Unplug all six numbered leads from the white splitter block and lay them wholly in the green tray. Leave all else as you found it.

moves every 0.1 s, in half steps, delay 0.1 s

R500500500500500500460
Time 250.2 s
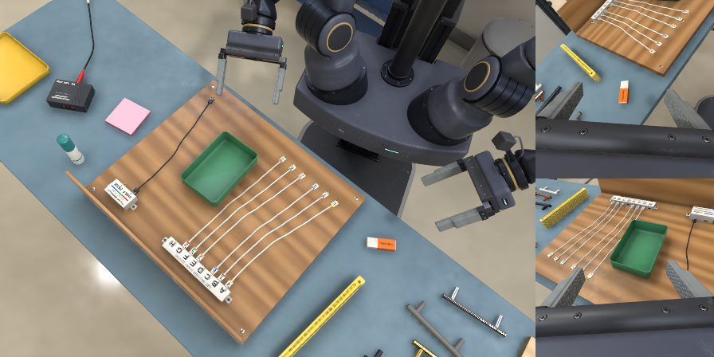C565 R497688384487552416402504518110e556610469 L587688328420557481506539592110e662607393

R496500491500502500460
R491498478499504498460
R485498461501506497460
R480498445503508496460
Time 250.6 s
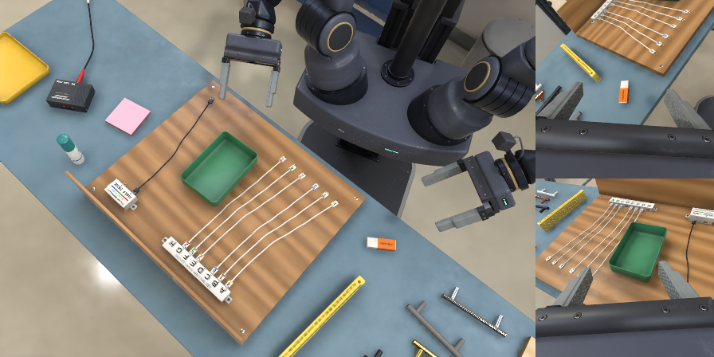C565 R496687380485553416402505521074e552609469 L587688328420557481506539592110e662607393

R476496434503512496460
R474496430503514496460
R473496428504518496463
R475494427504520496500
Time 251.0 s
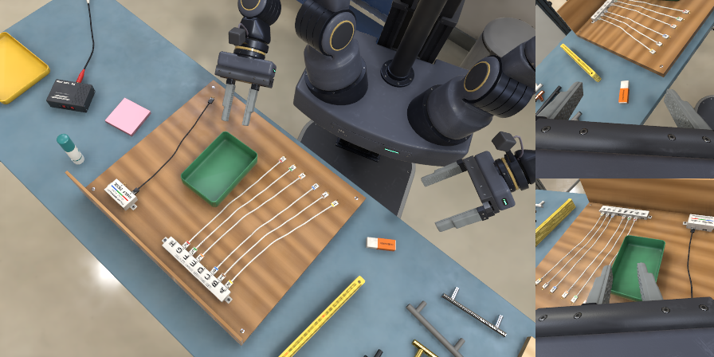C565 R490687365479555420405508530018e537606464 L586688328420557481506539592110e662607393

R480494438504518498500e446494464
R488496457504514500500e475492463
R492496470503512501500e501490462 L501498502
R494494474503510501500e513488458
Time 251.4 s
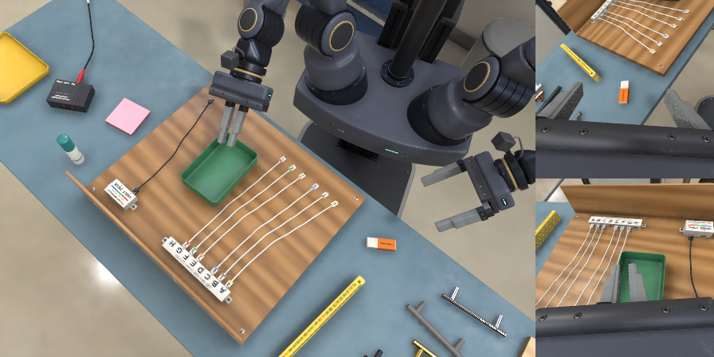C565 R487686355471558424409507541010e530605456 L586688328420557481506539592110e662607393

R494496474502510499500
R493494472502510499500
R494496470503512501500
R496496469503512501500
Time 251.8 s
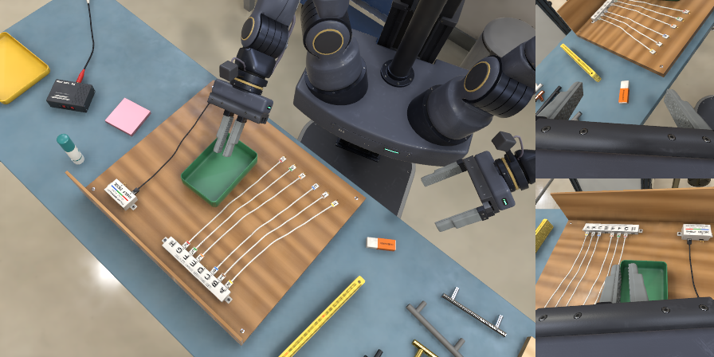C565 R486685349465559428412507548010e535602446 L586688328420557481506539592110e662607393

R496500469503512501500
R495498467503512501500
R494496461506518504500
R497494453507522505500
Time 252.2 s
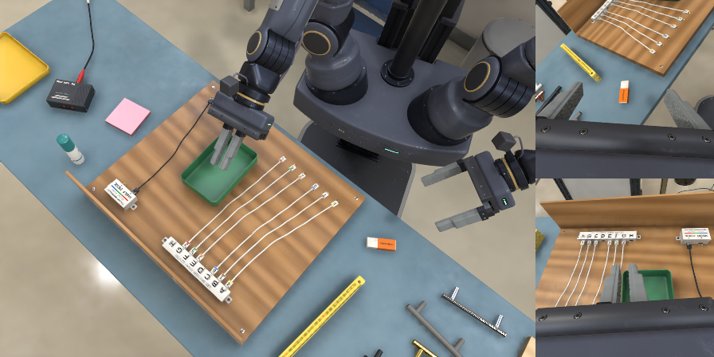C565 R485685341457561433418504557010e543602432 L586688328420557481506539592110e662607393

R499496458504520504500
R499498471502516504500
R501498488501508502500
hold
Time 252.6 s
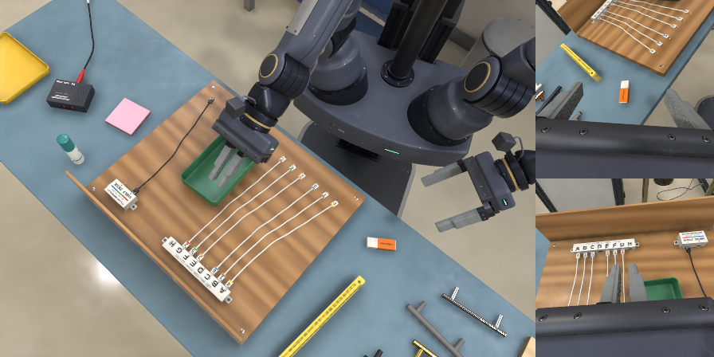C565 R485685334448562441425500566010e553604421 L587688328420557481506539592110e662607393

R499498503500500500500
hold
R498498501
R490504489501500497500
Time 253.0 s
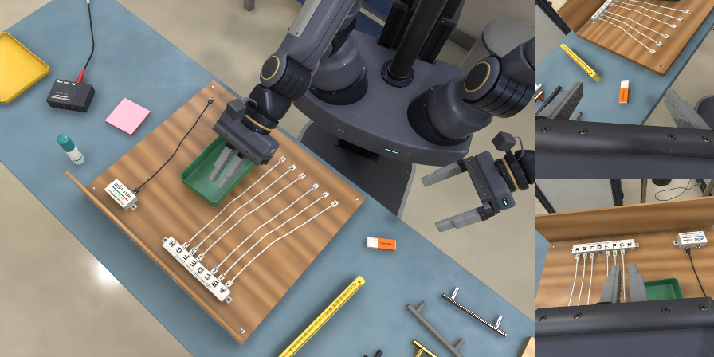C565 R484685334448562441425500566010e552604421 L587688328420557481506539592110e662607393

R481514476504500496500
R466532459510500493500
R458544447511498490500
R463542456507498492500e441518444
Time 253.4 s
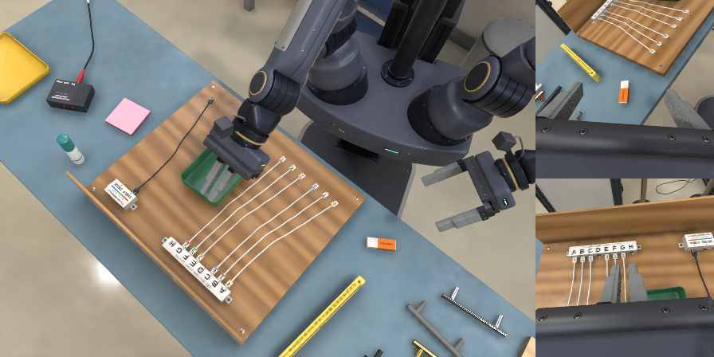C565 R478691326451568445425500566010e540605412 L587688328420557481506539592110e662607393

R479532475504500496500e488518453
R495518489e514514464
R498506496e509506482
Re502500495
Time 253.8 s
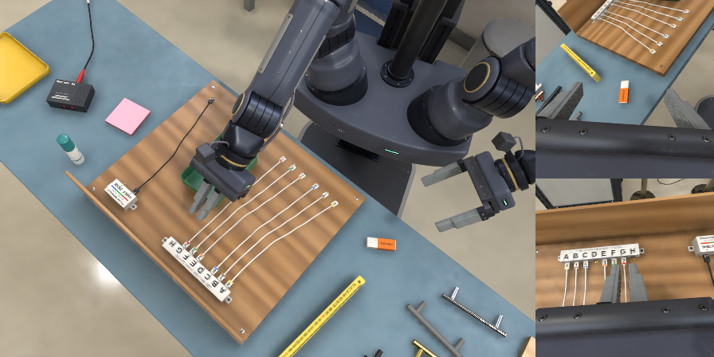C565 R476696322453570446425500566010e539608405 L587688328420557481506539592110e662607394

hold
hold
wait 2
R502498504
hold
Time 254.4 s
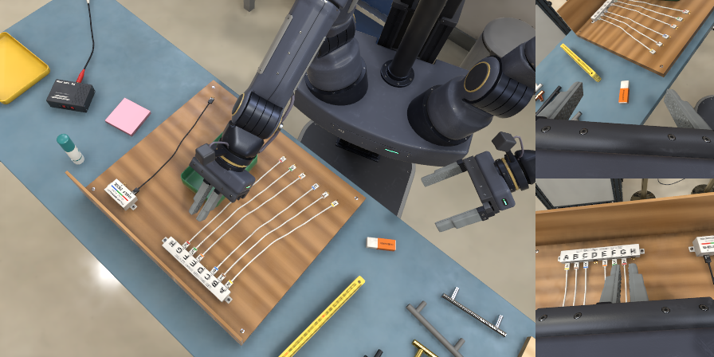C565 R475696322453570446425500566010e539608405 L586688328420557481506539592110e662607393

R500496504
R499498503
hold
hold
hold
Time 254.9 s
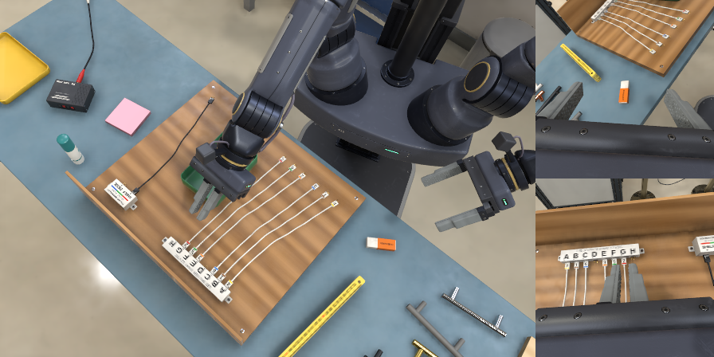C565 R475696322453570446425500566010e539608405 L586688328420557481506539592110e662607393

R499492503
R499484503498500501500
R499474503496500502500
R499464503495500503500
R499452503493500504500
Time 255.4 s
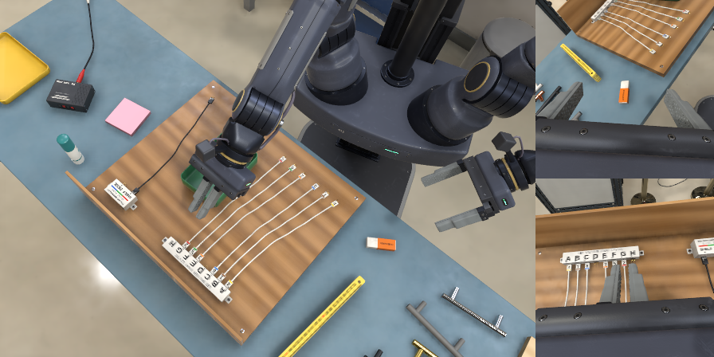C565 R475693322452568445425500566010e539606408 L586688328420557481506539592110e662607393

R499444503491500504500
R498436505489500505500
R497430508487500506500
R495428513487500504500
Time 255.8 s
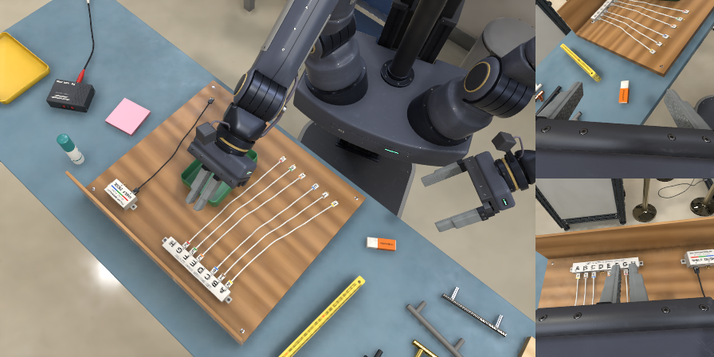C565 R475681323450563440424502566010e541604416 L586688328420557481507539592110e662607393

R495424516487502504500
R494424519486502503500
R493424521485502501500
R488432526486502498500e480494563
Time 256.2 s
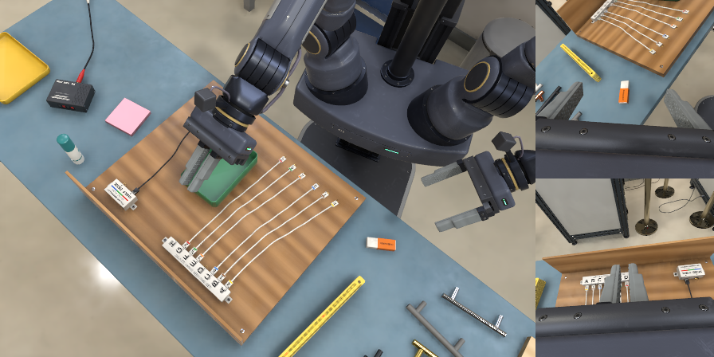C565 R474665326448556435425507566010e541602428 L587688328420557481507539592110e662607393

R485440528486502498500e473498563
R481450529487504495500e467502559
R480458528488504495500e462504554
R479472526489504492500e457506548
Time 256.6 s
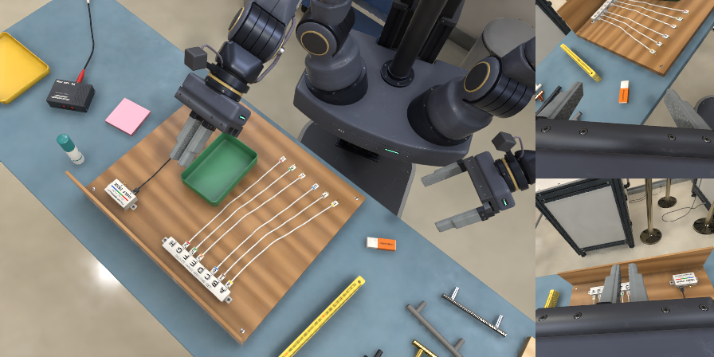C565 R471653332448550431427515566010e534602441 L586688328420557481507539592110e662607393

R478486522491502491500e451510540
R477502516495502489500e446512531
R478516509498502487500e441514520
R481528503501502488500e439516512
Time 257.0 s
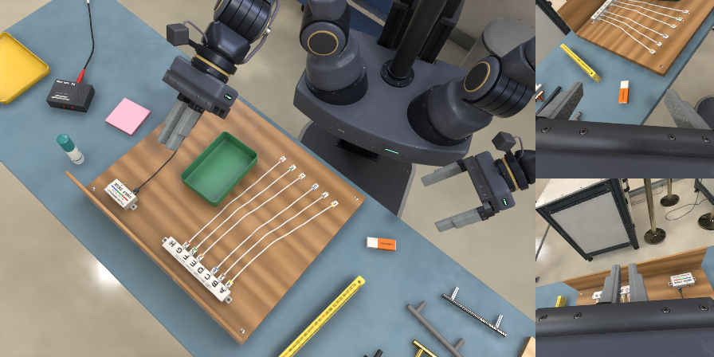C565 R466651335451550429429524566010e523605448 L586688328420557481507539592110e662607393

R485540496504500489500
R490548489506498490500e442518491
R493556486509498491500e445518480
R503560479510498493500e450516471
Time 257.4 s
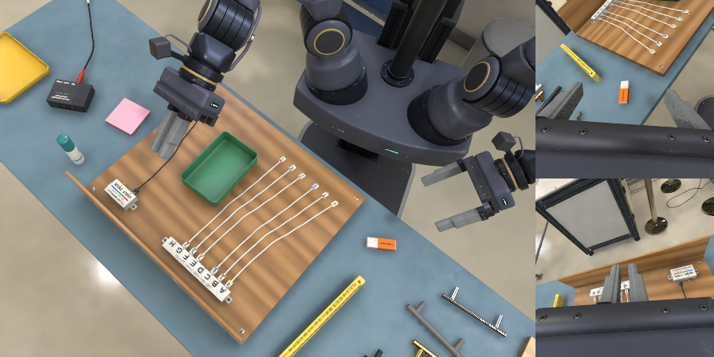C565 R463661334455556431431527567010e510608446 L586688328420557481507539592110e662607393

R505564478513498494500e455516464
R510566475513496496500e462516459
R514564475515496499500e471514454
R517562476516496501500e476512452
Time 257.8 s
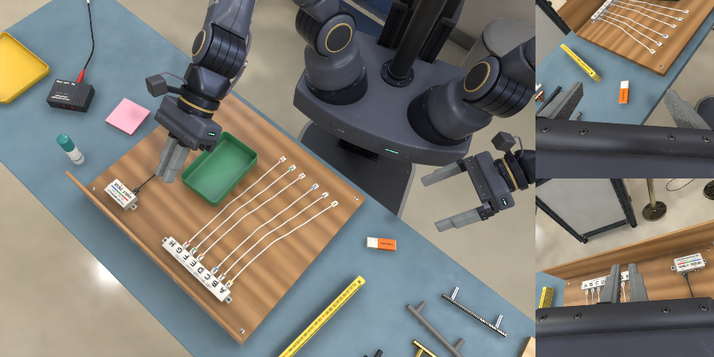C565 R464674328459564435431524568010e502612438 L586688328420557481506539592110e662607393

R520558477515496504500e482510451
R521554479515496504500e489510452
R522548480514494506500e495508453
R521542483513494507500e500506455
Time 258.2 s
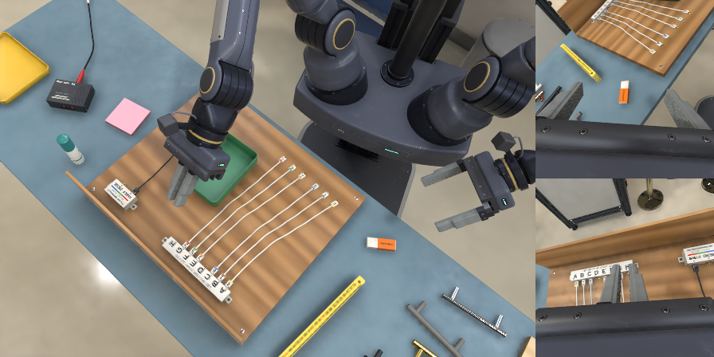C565 R467687323459571442428514568010e499614427 L586688328420557481506539592110e662607393

R519536484511496508500e502504459
R516530488510496506500e504504462
R514524488508496507500e505504469
R512520492507498505500e506504472
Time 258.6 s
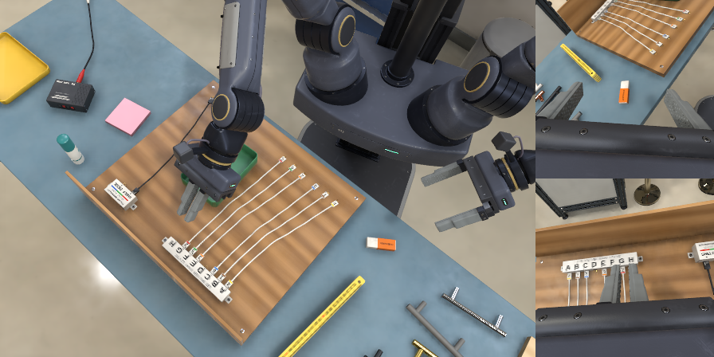C565 R471694320457573446425505566010e500615419 L586688328420557481506539592110e662607393

R511514495504498504500e505502479
R507508496504498504500e504502485
Re502502490
R500502500
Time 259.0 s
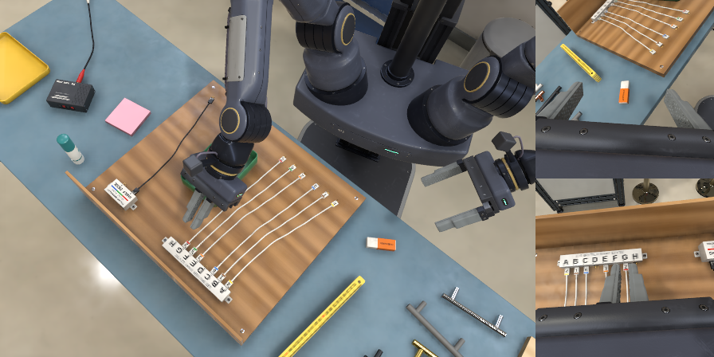C565 R473697318456573448424500565010e501615416 L586688328420557481506539592110e662607393

R501500502
hold
hold
R499514498498500501500
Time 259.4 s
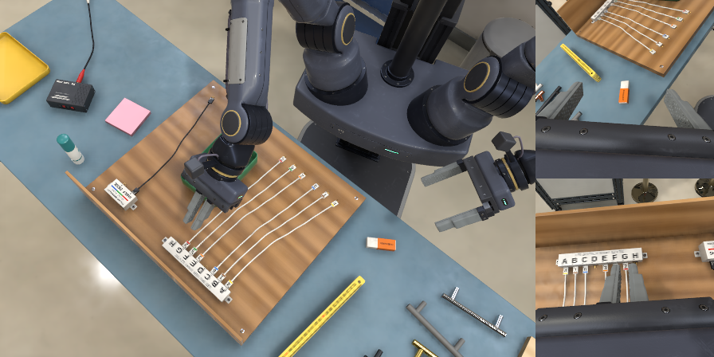C565 R473698318456573448424500565010e501615416 L586688328420557481506539592110e662607393

R495532494
R493550490498500501500
R491554491
R494552492498502501500
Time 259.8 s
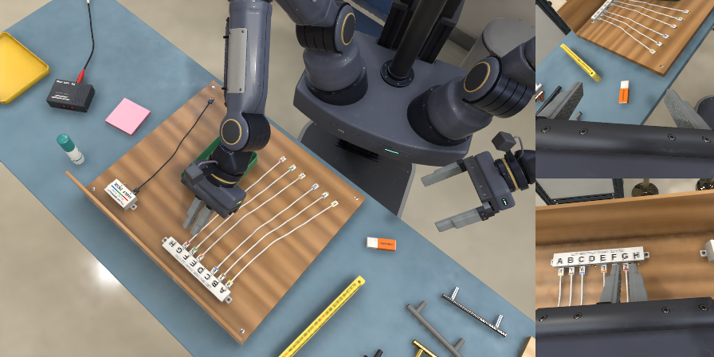C565 R471705316455572448424500565010e499618410 L586688328420557481506539592110e662607393

R496540496
R496528497
R497518499
R498508501
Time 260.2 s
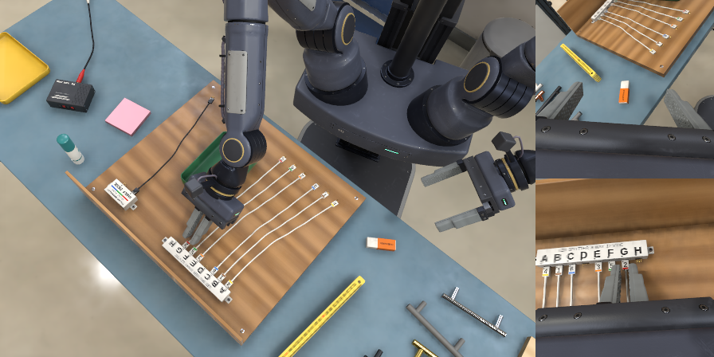C565 R470713315455572448425500566010e498621406 L586688328420557481506539592110e662607393

hold
hold
hold
R500502500501498502500
R497502499501498502497
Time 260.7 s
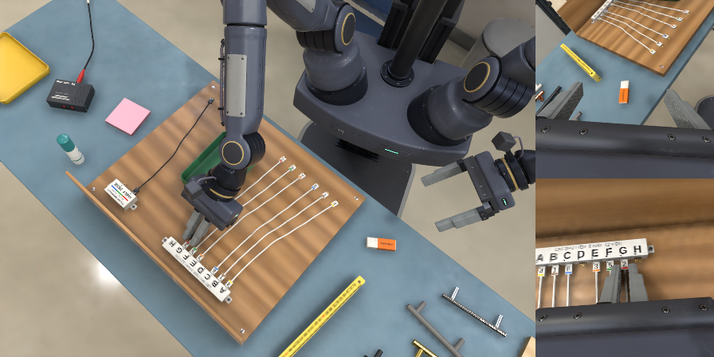C565 R470714315454572448425500566010e498621405 L586688328420557481506539592110e662607393

R497502499
hold
hold
R501498502500500500497
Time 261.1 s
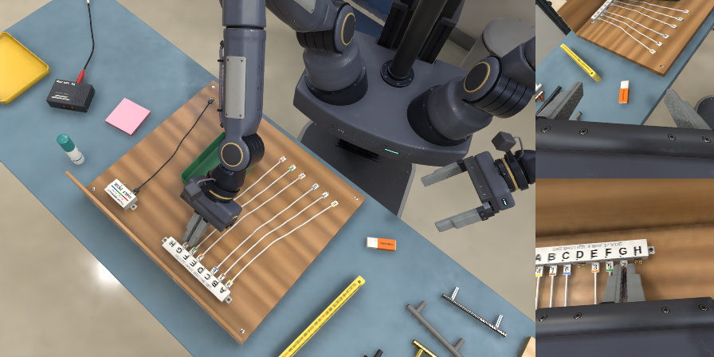C565 R470715314454572448424499565004e497621405 L586688328420557481506539592110e662607393

hold
hold
R505498506
R507498510
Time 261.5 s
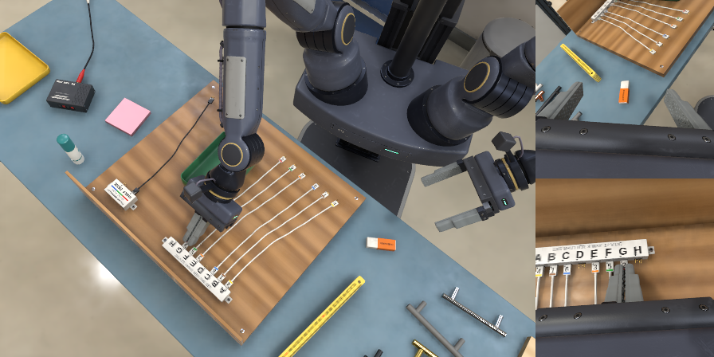C565 R470715314454572448424499565002e497621405 L586688328420557481507539592110e662607393

R512498514500500500505
R515492517
R513468513
R507442510
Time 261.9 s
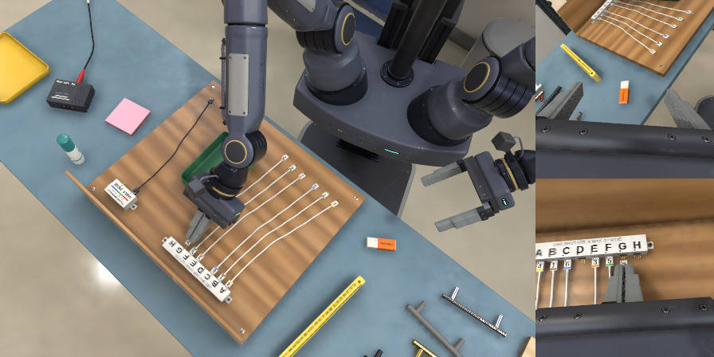C565 R472713317454572447424499565002e499619408 L586688328420557481507539592110e662607394

R510418511498500501500
R513402513
R521394521498498501500
R526398530498498501500
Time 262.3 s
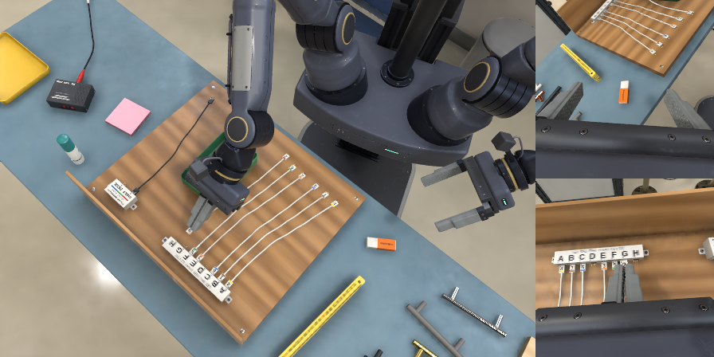C565 R474696319454571447424500565002e503613419 L586688328420557481507539592110e662607393

R532404538496498502500
R538406541497498504500
R544412548497498504500
R548418552497498504500
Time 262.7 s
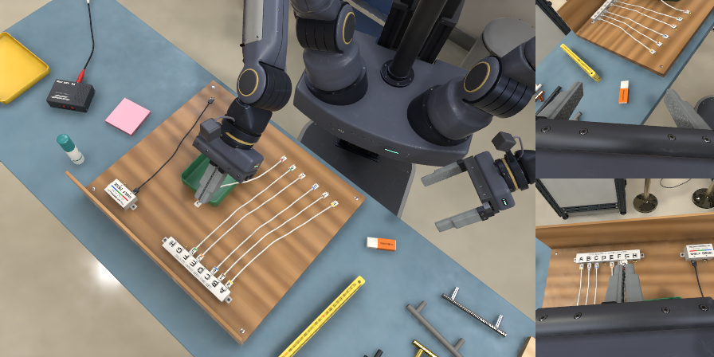C565 R481676327454569445423500564002e509608435 L586688328420557481507539592110e662607393

R554426558496496502500
R556430564495496503500
R561438568496496504500
R563446569496496504500
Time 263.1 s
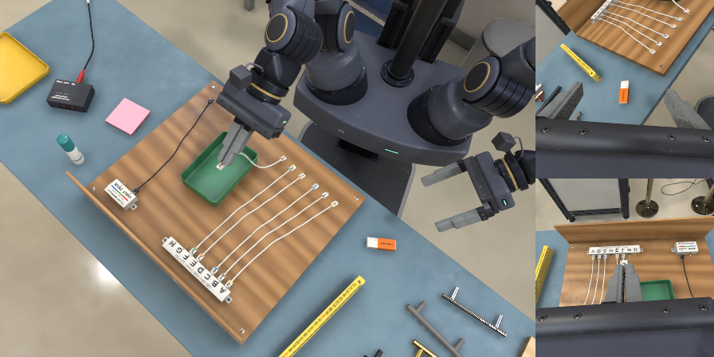C565 R492661339454566441421500562002e517607452 L586688328420557481507539592110e662607393

R563454569496496504500
R562464567495496503500
R550476556496498502500
R535486539498500501500
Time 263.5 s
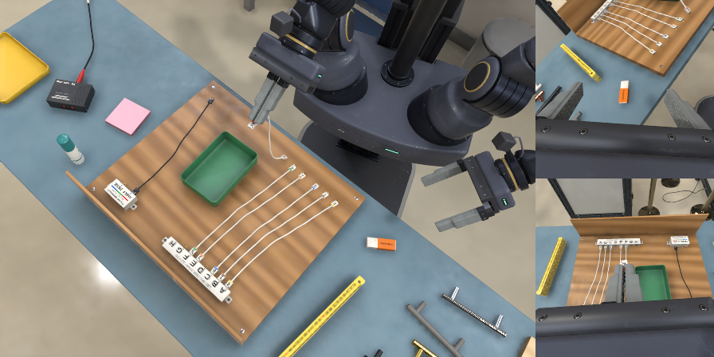C565 R505652353454563437419500559002e522610468 L586688328420557481507539592110e662607393

R516494519
R505498506500500500500
hold
hold
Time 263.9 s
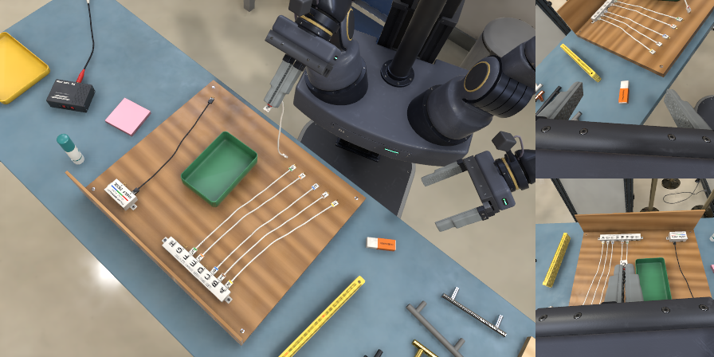C565 R508651357454562437419500559002e523611470 L586688328420557481507539592110e662607393

hold
hold
R492456502
R483420502
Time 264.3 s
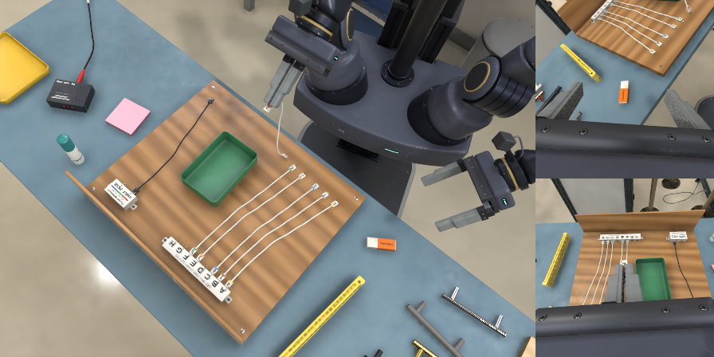C565 R508651357454562437419500559002e522611471 L586688328420557481506539592110e662607393

R471418496
R462444490498500501500
R448466486
R439484481496500502500
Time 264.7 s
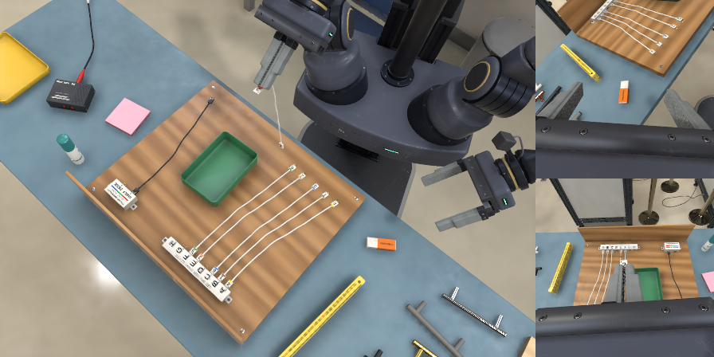C565 R502636355454562437419500559002e522611469 L586688328420557481506539592110e662607393

R431496478
R426500477497500504500
R426506477497500504500
R428514476
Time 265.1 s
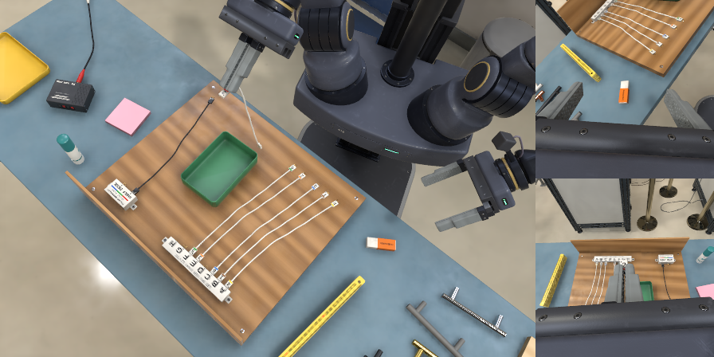C565 R487635350453560436419500559002e521609465 L586688328420557481506539592110e662607393

R431526478496500502500
R437536480
R445532485496500502500
R454526489
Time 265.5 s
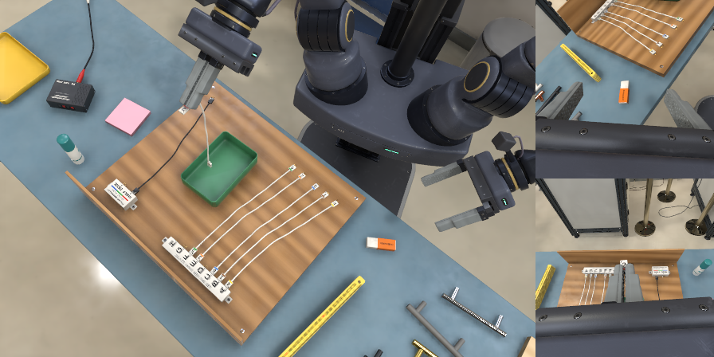C565 R473641345453559435419500559002e519608459 L586688328420557481506539592110e662607393

R463522498
R471528505
R488546517498500501500
R504566527
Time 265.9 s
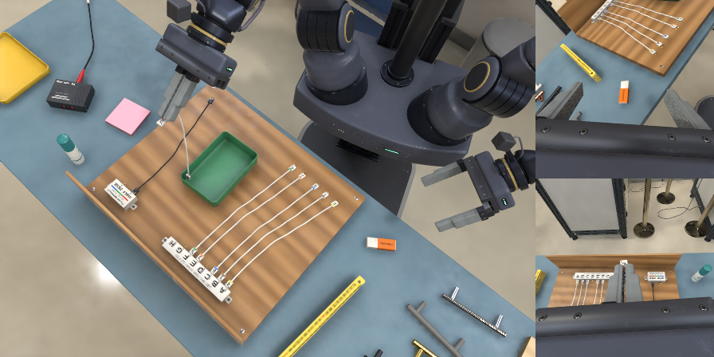C565 R466647345452558434419500559002e519608458 L586688328420557481506539592110e662607393

R520578535499500503500
R524584535
R525592523
R525596510501500497500
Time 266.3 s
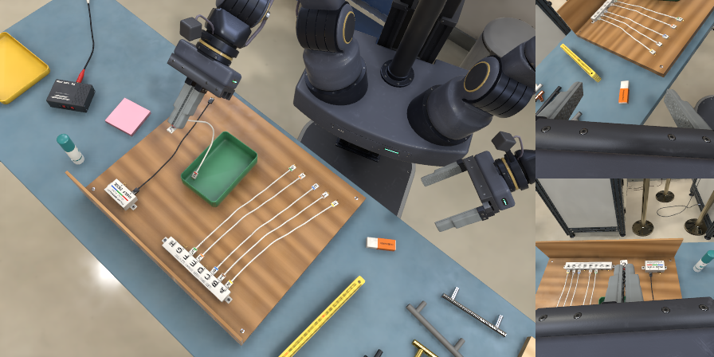C565 R469664351451557434419499559002e522608460 L586688328420557481507539592110e662607393

R529594490503500496500
R531588473
R534584461502500499500
R537580457502500499500
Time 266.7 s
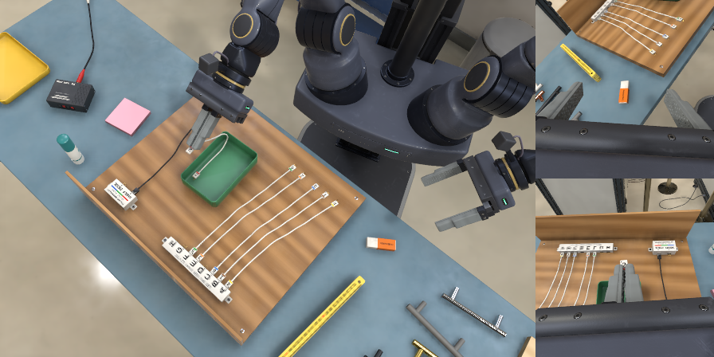C565 R475683348452559435419500559002e515607449 L586688328420557481506539592110e662607393

R531576464
R520572477
R508556489501500497500
R503536496
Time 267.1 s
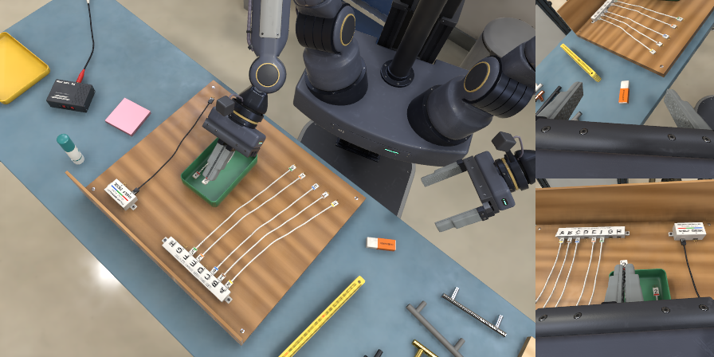C565 R480699341453560435419499559002e507609434 L586688328420557481506539592110e662607393

R501516502
hold
R501498502
hold
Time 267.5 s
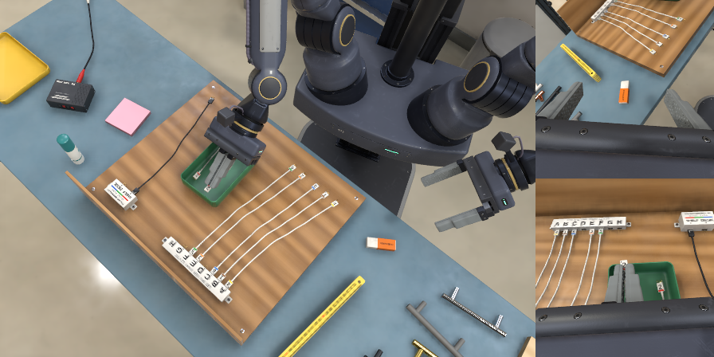C565 R480702341453560436419500559002e506610432 L586688328420557481506539592110e662607393

hold
hold
hold
hold
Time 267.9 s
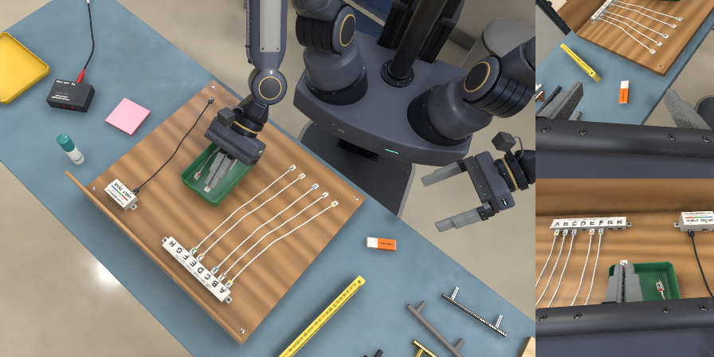C565 R480702341453560436419500559002e506610432 L586688328420557481506539592110e662607393

hold
R500522504500504500500
R499542507500506500500
R498546505502504499500
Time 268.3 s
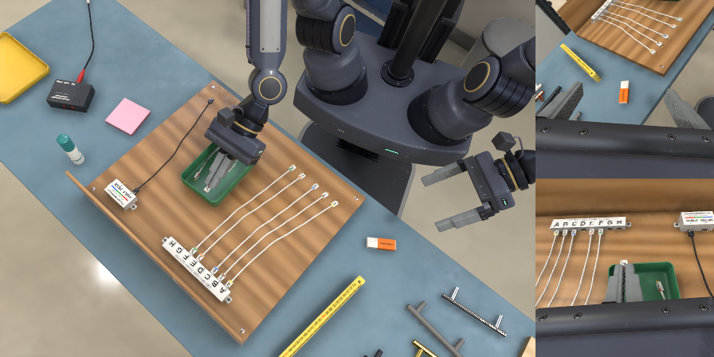C565 R480705341452561436420500560002e503611428 L586688328420557481506539592110e662607393

R499532503502500499510
R501518502502500499508
hold
R501498502
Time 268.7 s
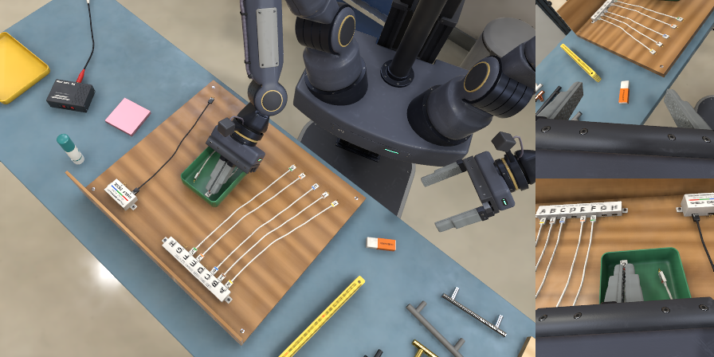C565 R480711342452561438421500561012e501613425 L586688328420557481506539592110e662607393

hold
hold
hold
hold
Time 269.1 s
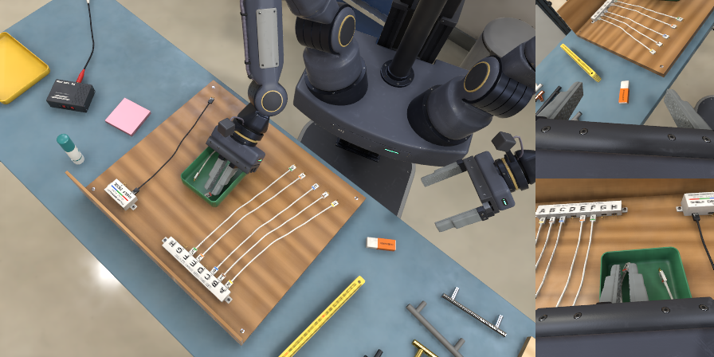C565 R480711342452562438421500561010e501613425 L586688328420557481507539592110e662607393

hold
R501476502
R498452496
R495440471498502501500
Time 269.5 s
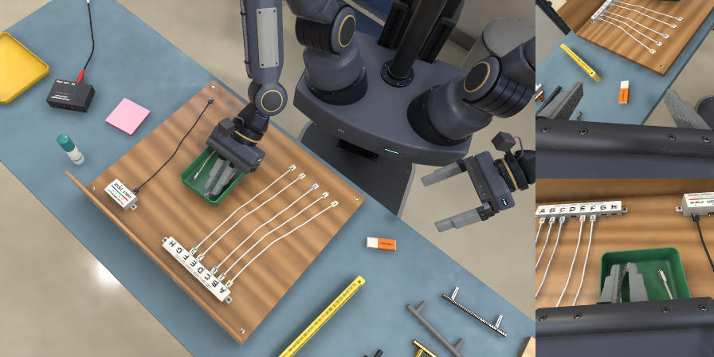C565 R479708342452562438421500561010e504611428 L586688328420557481507539592110e662607393

R491448442
R484474414500504500500
R481506404500506500500
R484530410500506500500
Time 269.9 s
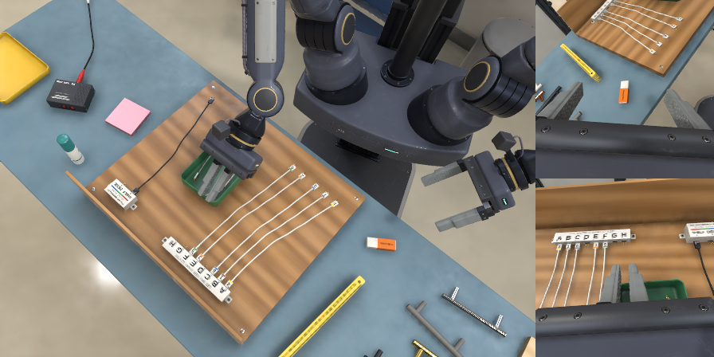C565 R477701328450561439422500563010e503613419 L586688328420557481506539592110e662607393

R488538421498504501500e470544417
R491542442498504501500
R491544464
R496536482
